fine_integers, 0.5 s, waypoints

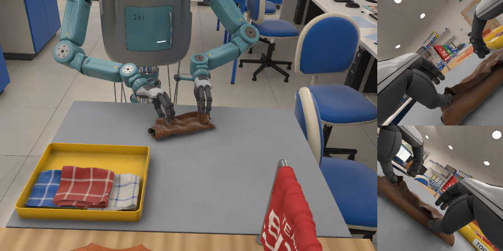R 608 -9 41, 58 31 -75, 71 26 66, 37, tips 15 21 124, 21 72 125, 4 73 125. L 608 114 55, 65 -10 -75, -75 1 -66, 36, tips 15 -21 124, 21 -73 126, 4 -73 125. Base. Camera 1578 -201 685, -80 22 -56, 23 97 5
60801,-884,4141,14840,22159,8853,3697,1517,2054,12416,2126,7205,12520,375,7295,12545,60797,11391,5518,-17928,18720,-7709,3643,1528,-2117,12414,2099,-7261,12553,413,-7260,12516,0,0,0

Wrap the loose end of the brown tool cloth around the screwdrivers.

61275,-556,4876,14835,22163,8859,3635,1512,2038,12459,2131,7212,12518,378,7303,12541,61118,11308,5664,-17929,18715,-7715,3672,1511,-2016,12409,2103,-7215,12572,409,-7235,12566,-23,-22,6
